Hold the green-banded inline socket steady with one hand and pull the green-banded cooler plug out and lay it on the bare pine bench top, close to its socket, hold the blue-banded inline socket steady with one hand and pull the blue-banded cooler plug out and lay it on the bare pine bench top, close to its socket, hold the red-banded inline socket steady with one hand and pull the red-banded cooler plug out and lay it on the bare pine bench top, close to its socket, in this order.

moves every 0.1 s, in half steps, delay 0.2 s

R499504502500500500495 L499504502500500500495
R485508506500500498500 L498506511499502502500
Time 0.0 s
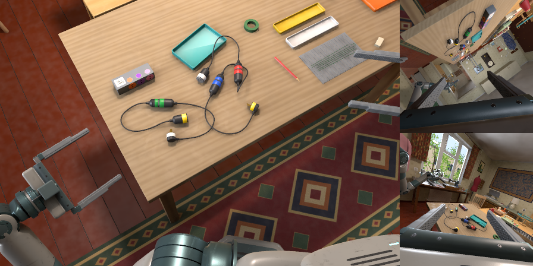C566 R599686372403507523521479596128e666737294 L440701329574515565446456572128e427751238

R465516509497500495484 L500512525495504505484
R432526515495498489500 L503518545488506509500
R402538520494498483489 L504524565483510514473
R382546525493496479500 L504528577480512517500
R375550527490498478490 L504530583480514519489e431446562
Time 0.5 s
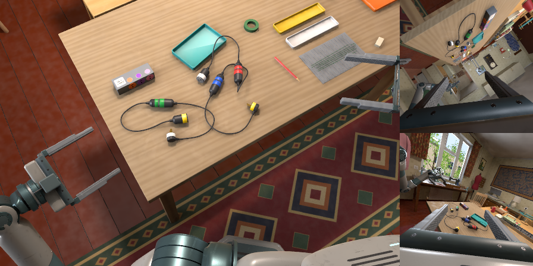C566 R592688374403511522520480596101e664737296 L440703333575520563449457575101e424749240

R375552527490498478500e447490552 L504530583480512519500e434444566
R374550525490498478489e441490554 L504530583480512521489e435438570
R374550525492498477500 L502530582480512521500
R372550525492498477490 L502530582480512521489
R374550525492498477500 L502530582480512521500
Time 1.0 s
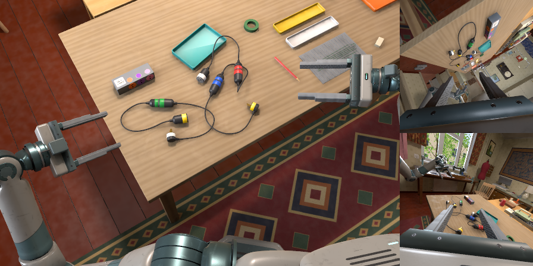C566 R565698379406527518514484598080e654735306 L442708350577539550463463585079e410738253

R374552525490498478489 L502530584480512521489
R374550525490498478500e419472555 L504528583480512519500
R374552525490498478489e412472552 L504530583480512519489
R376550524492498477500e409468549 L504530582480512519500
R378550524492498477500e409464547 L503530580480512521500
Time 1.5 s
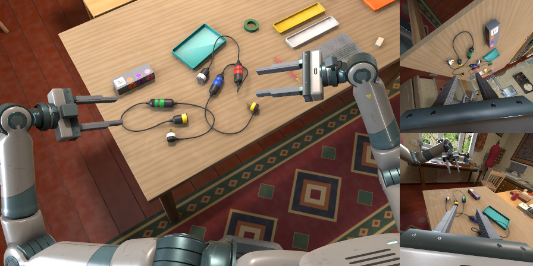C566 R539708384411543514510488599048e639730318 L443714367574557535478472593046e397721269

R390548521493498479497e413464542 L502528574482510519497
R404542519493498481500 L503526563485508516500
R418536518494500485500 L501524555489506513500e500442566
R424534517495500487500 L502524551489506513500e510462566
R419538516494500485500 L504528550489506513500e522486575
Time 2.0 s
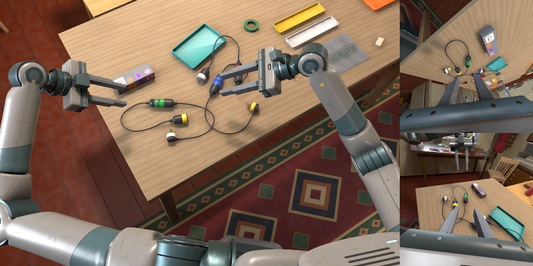C566 R515718389418557509506493600045e620723328 L444720382568570520489483598043e392699287

R413544515494498483500 L508536551487508514500
R405552515493498481500 L518546547485510516500
R399564517493498481500 L527558537484512518500
R408568512493498481500 L532562523484512518500
R427564505496498484500 L529556509485510516500
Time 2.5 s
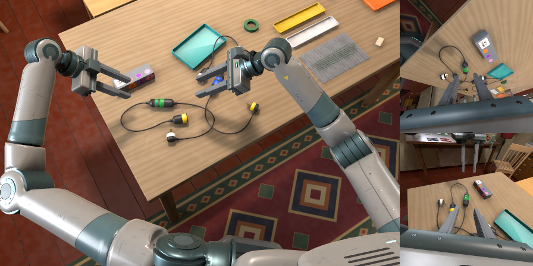C566 R497726392425566505504497600045e604716333 L447726392562578508497492600043e397698304

R453548503497500488500 L519540503490506511500
hold
hold
hold
hold
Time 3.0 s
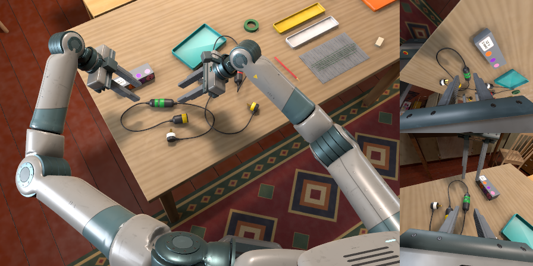C566 R485736393432573502503500600045e588710334 L451735394555584498503500600043e405701314

L498504500
hold
R497506503
R495508503
hold
hold
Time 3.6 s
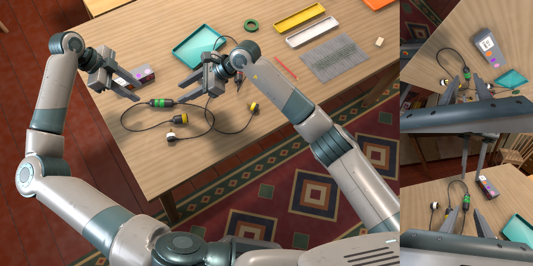C566 R485736393432573502503500600045e588710334 L452735393554584498503500600043e404701314

hold
hold
Re510490506
Re522476515
Re534462522
Re537452526
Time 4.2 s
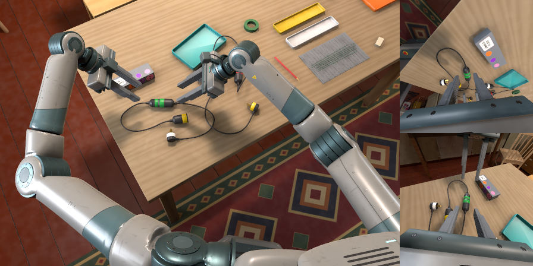C566 R484737393432573502503500600045e588710334 L451735393554584498503500600043e404701314

Re537448524
Re532444523
Re528442522
Re524440521
Re521438520
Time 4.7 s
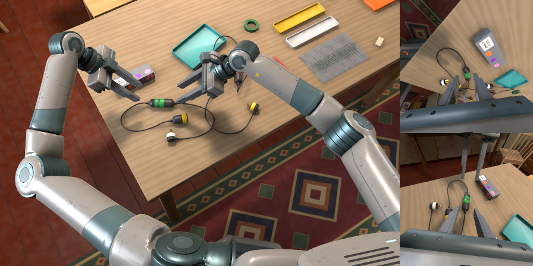C566 R484737393432573502503500600045e595700339 L452735393554584498503500600043e404701314

R492510502e507452513 L505512503
R478528501e483476504 L517532504
R457550502 L534558504
R440568500 L548580503
R435572502 L550584502
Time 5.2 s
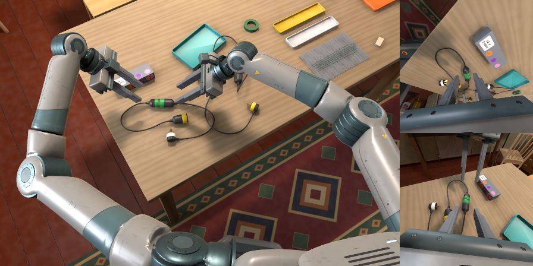C566 R483739393432573502503500600045e598690342 L453737394554584499503500600043e405702314

R445562501 L541570500
R462542503 L529548501
R480524503 L515528501
hold
hold
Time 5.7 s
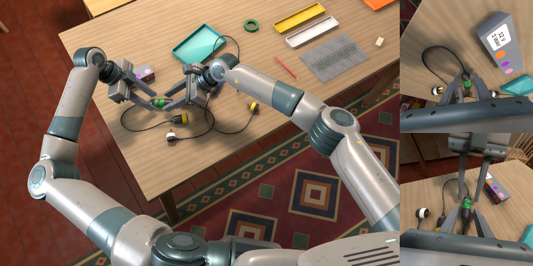C566 R472751393432573502503500600045e583695339 L462751394554584498503500600043e408709313

R498504500500500500460 L500504502500500500460
R498504500500500500460 L499504502500500500460
R499504502500500500466 L499504502500500500465
R498504500
hold
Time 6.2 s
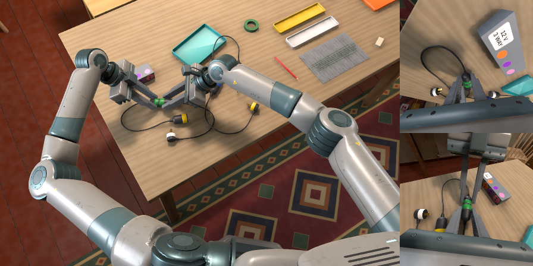C566 R471751393432573502503500600029e582695338 L463752394554584498503500600027e408710313

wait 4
L499506502
L497506505
hold
hold
hold
L493506504
L486506503
L476506504
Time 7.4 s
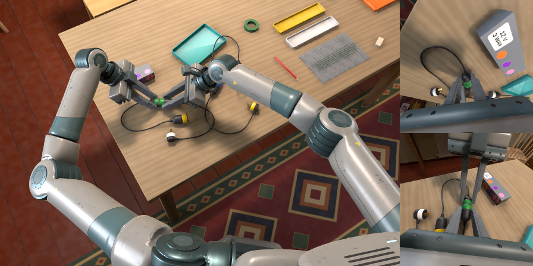C566 R471751393432573502503500600029e582695338 L463752394555584498503500600027e409710314

L468506504
L458506504
L450506504
L446504505
L455504503
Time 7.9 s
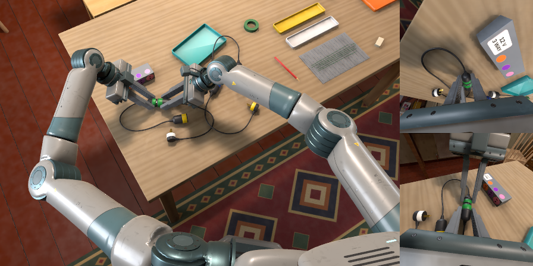C566 R470751393431572503503499600029e581696338 L460752394556583497504500600027e408710313

R499504502500500498500 L466506502
R499504502 L474508502
hold
hold
hold
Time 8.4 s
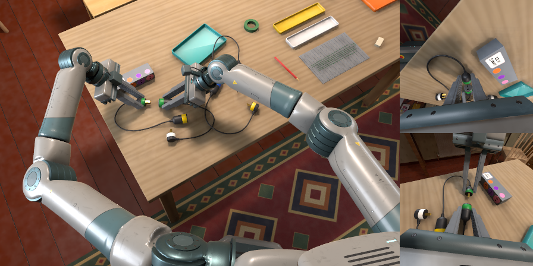C566 R471751393432573502503500600029e582695338 L451752394555584499503500600027e406708312

hold
R499504502500500500512 L498508500498500500514
hold
hold
hold
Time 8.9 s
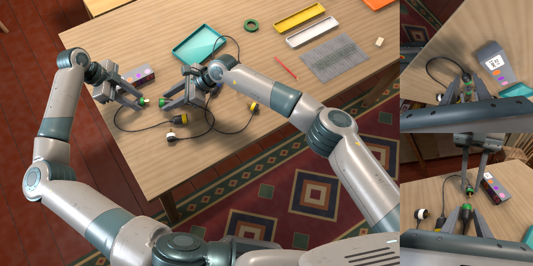C566 R471751393432573502503500600041e582695338 L450752394555584498503500600041e406708312

R506496501 L492492502
R521480501 L480474503
R532468505500506500500 L466444504
R536462506499518502500 L457414509
R532466506499528502500 L468406512502508501500
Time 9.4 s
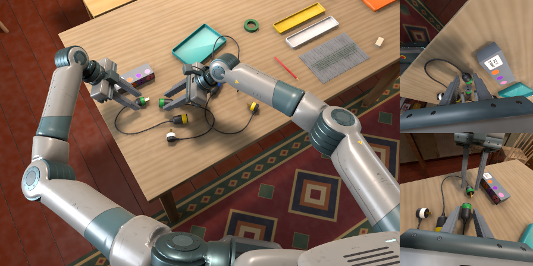C566 R473749393432573502503500600041e584695339 L448750394554584498503500600041e406707312

R529474507499538504500 L496420516507522502500
R523478509499542504500 L525446519511536503500e520468549
R520482507498544507500 L545466522514544505500e525468552
R518480508498544507500 L555476522514546505500e525464552
R520482507498544507500 L559484521514546505500e529470551
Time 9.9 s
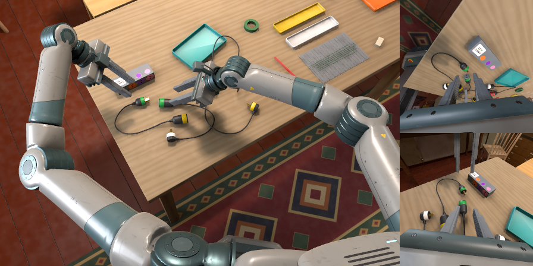C566 R480742394433572518527500596041e598689342 L447733397553585495516496599041e407699318

R520480507499544506500 L561488520514544505500e531472550
R522482507499544506500 L561490522514544505500e534476547
R522482507499544506500 L559492523513544503500e532466546
R525482508499544506500 L561494522513546503500
R524482506497546505494 L561494520515546502492e536472545
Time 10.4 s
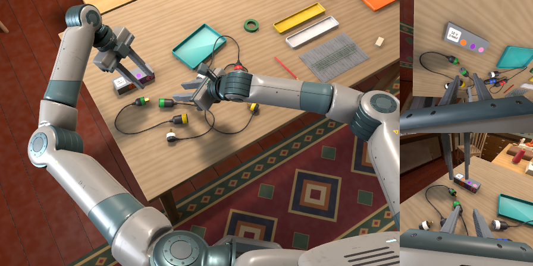C566 R485737396439569539556503583041e606685344 L459729401546588487548488587041e413693329

R524484506499546504500 L563496522516546504500e540476544
R524484504499546504500 L561496520516544504500e539476542
R525484502499544506500 L561498522514544505500e543474543
R529486501499544506500 L561498522514544505500e545474542
R529488499499544506500 L561500522514546505500e550476543
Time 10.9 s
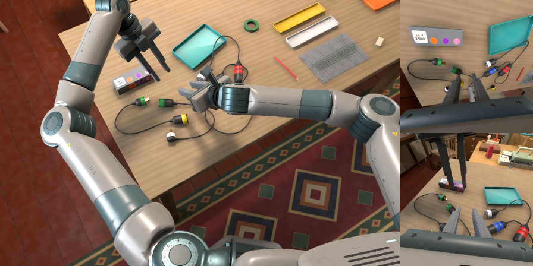C566 R490733397452567557580506560035e606688343 L473727405538591482575482564033e421687339

R530490497499546504500 L561500522514546505500
R529492493499546504500 L561500522516546504500
R528496489499546504500 L561500522516544504500e548476536
R528500487501546504500e464502496 L561500522516544504500e548470536
R527504485501546504500e461486499 L561498524514544505500
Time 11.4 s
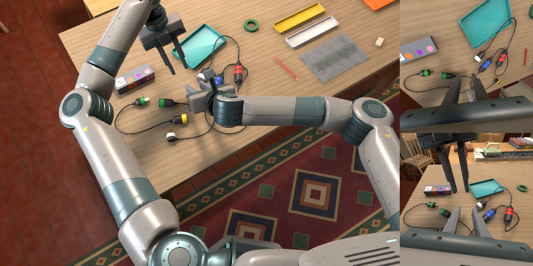C566 R497730396470565569594511531035e602690342 L486726409528594480592479533033e432683347

R527506483499544504500e464470503 L561500524514544505500
R527510483499544504500e457464502 L561502524513546503500
R527512483499544504500e455464501 L561502524516546504500
R528516487499546504500e454466499 L561502524516546504500
R527518493499546504500e454468497 L561504524516544504500
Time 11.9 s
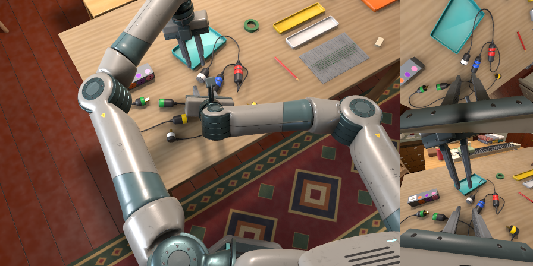C566 R503730392491565576599515499035e594688342 L500726414519596481598481499033e443678355

R525522500499546504500e453470495 L561508524514544505500
R521522509499544504500e447474492 L561514522514544505500
R515524513499540504500e451476492 L552524518511538503500
R513522518499530502500e463484493 L535534510509528502500
R508518515499518502500e481486497 L517534504
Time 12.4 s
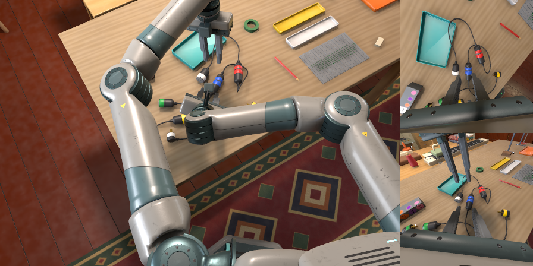C566 R509734391514565575592518467035e584682342 L513727419510599487593486465033e456677360

R502512510498508500500 L507526502
L502514501502502500500
hold
hold
hold
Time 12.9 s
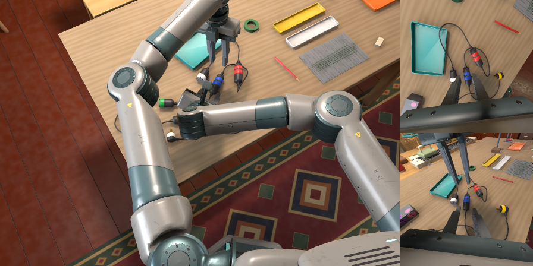C566 R510736393521566572588519457035e579679341 L517731419508599489589488456033e460678361

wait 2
R504516516 L500522498500498500500
R510532531500498500500 L501544494
R513548546 L502566491500496498500
R515554554500496500500 L502576491
R514556558 L504582491
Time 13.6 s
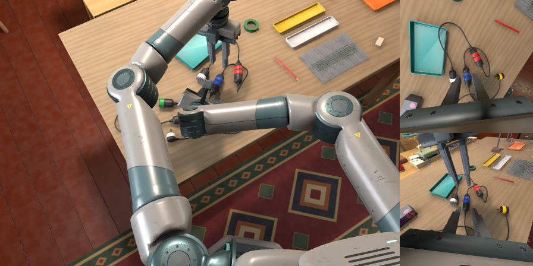C566 R511738395521566572588519457035e579680341 L517734419508599490589488457033e459680361

R514554556 L506580492
R511546547 L505568495
R509534535 L503550497
R503520520 L500528498
hold
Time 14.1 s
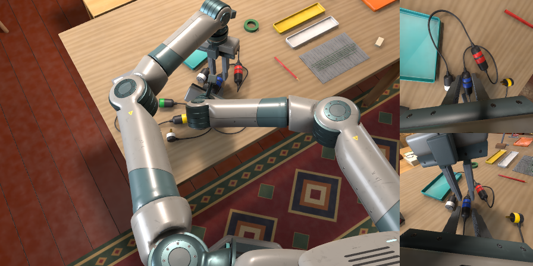C566 R514749407520566572589519458035e581686340 L518750417509599489590487458033e459689359

hold
R499504502502500500465 L498502500500498500467
hold
hold
hold
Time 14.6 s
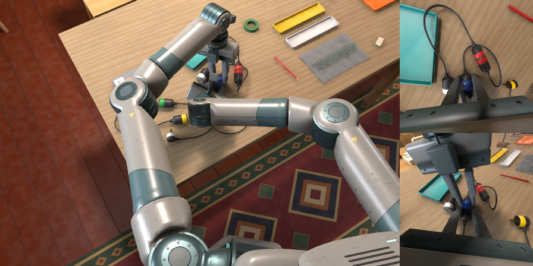C566 R515751409520566573589519458033e581687340 L518753416509599490590487458032e458691358

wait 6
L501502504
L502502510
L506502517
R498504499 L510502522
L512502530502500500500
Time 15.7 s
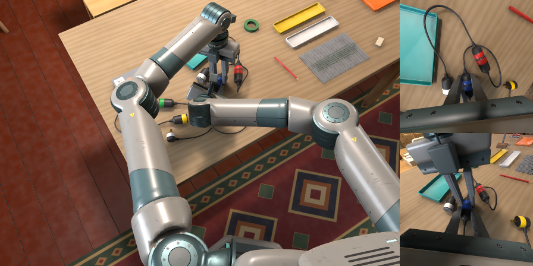C566 R515751409520565573589519458029e581687340 L519753417509599489590487458027e459691358

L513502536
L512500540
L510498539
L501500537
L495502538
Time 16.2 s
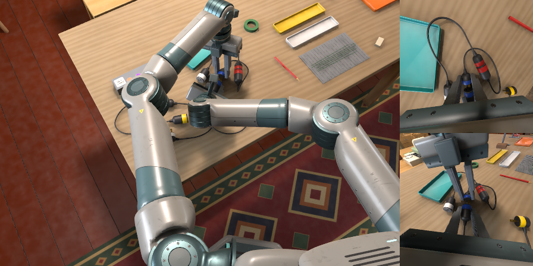C566 R515751409520565573589519458029e581687340 L521753423509599489590487458027e466690361

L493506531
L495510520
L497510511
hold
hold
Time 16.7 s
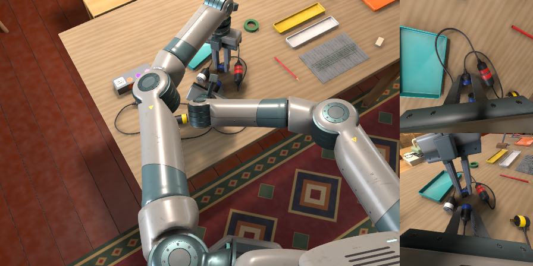C566 R515751409520565573589519458029e580687340 L521753429509599490590487458027e473687362

hold
R499504502498500500510 L498508500500500500511
hold
L498506500
hold
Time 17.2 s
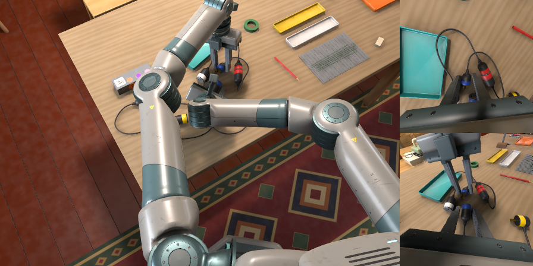C566 R515751409520565573589519458039e580687340 L521753429509599490590487458038e473687362

R498500499 L498500500
R494488485 L497488503
R489472466 L495472505
R481448441501494498500 L494448508502494500500e489464505
R479430421501488498496 L496428507501486498495
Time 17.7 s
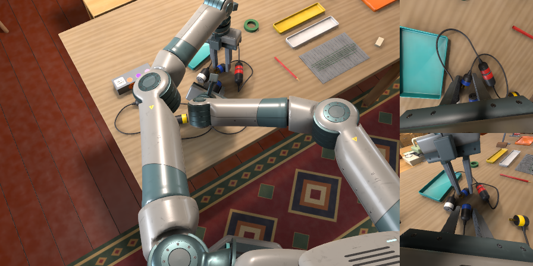C566 R515750408520566573589519458039e581687340 L521752429509599490590487458038e473687362

R496418417503480495500 L500416508503478497500
R523422426503476495500 L508414506503474497500
R565444463505474495500 L523422501505472497500
R595474501503474495500 L538430495505470497500
R611502534503472495500e649474513 L553456489505470495500
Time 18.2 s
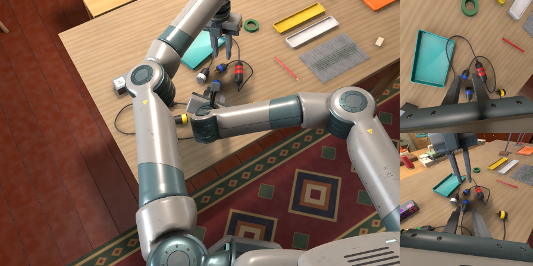C566 R514734392512564576594518470035e587678343 L521736431512599493594487470033e470680363

R607520552503474495500e645482504 L559480490505472495500
R578530557503478495500e607490499 L548508492503478495500
R541534552501486496500 L526526498501484498500
R513526536500492498500 L508528500
hold
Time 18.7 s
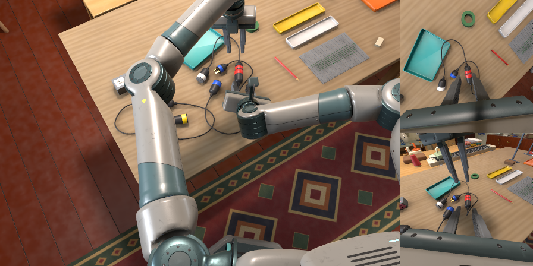C566 R535735399500561579598516488035e615673345 L532729429515599500598485488033e470677363

R499506506
hold
hold
hold
R502494508502498500500 L500510502500498498500
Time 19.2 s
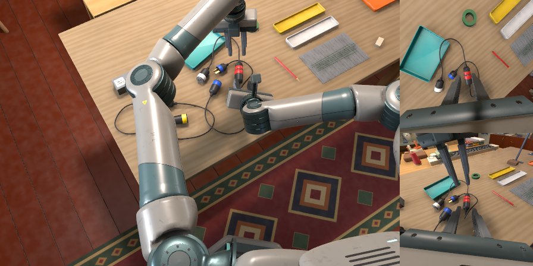C566 R536737403498561579598516490035e618674345 L533731429515599500598485491033e470680363

R507488519502496500500 L504518501
R509496545 L508532500500498498500
R506514568 L508542500
R503536578 L509556502
R497550571e487524499 L509568502
R492562551 L511576502
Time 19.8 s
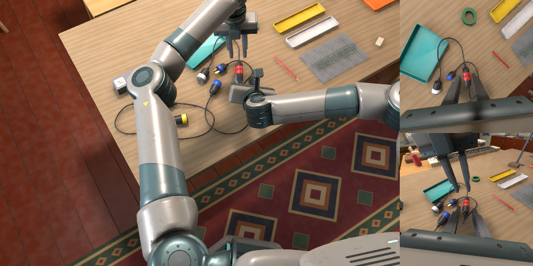C566 R537736408497561579598515492035e619673344 L534735428516599500598484492033e470682363

R490566535 L511578502e511530495
R491560521 L509566502
R493546512 L506550501
R493528506 L502530501
hold
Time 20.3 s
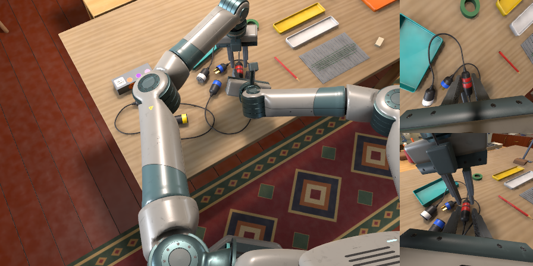C566 R536748419497561579598515492035e615681344 L536749429516599500598484492033e473689362

hold
R498504500500500500465 L500502500500500500467
hold
hold
R499502502
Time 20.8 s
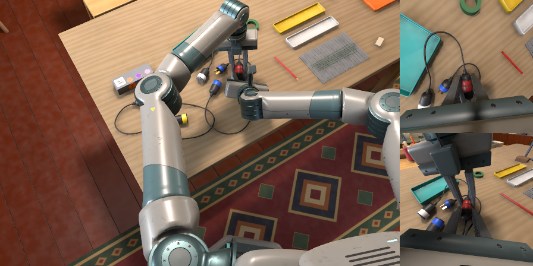C566 R536751420497561579598515492029e614683344 L537753429516599500598484492027e473690362

hold
hold
L499502504
L498504511
L500504518
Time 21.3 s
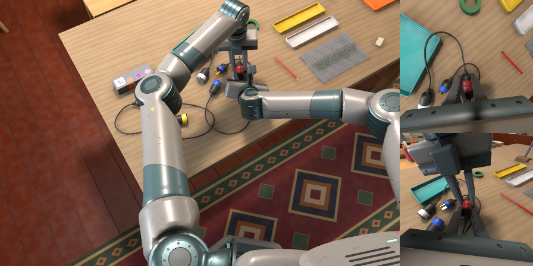C566 R536751420497561579598515492029e614683344 L537753429516599500598484492027e474690362

L500504525
L500502533
L497500540
L499492539
L501482529
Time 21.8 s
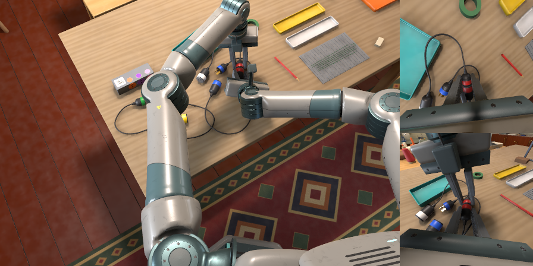C566 R536751421497560580598515492029e614683344 L537753432516599498598484492027e478689363

L510478524502494500500
L519476526502490500500
L528484530500486500500
L534492531500484500500
L539500532500484502500
